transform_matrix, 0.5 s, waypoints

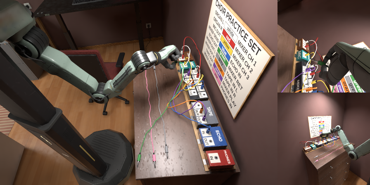R 389 -579 187, 27 -57 -77, 92 -9 38, 0, tips 22 44 128, 25 69 130, 8 54 75, -13 52 68. Base. Camera -319 -712 797, 57 32 -76, 36 -92 -12
matrix: 0.285 0.921 0.266 0.389 0.814 -0.086 -0.575 -0.579 -0.507 0.380 -0.774 0.187; gripper: 0.000; thumb: 0.022 0.044 0.128; index: 0.025 0.069 0.130; middle: 0.008 0.054 0.075; ring: -0.013 0.052 0.068
base: 0.000 0.000 0.000

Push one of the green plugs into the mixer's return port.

matrix: 0.022 0.916 0.400 0.346 0.540 0.326 -0.776 -0.703 -0.842 0.233 -0.488 0.232; thumb: 0.025 0.062 0.117; index: 0.028 0.051 0.120
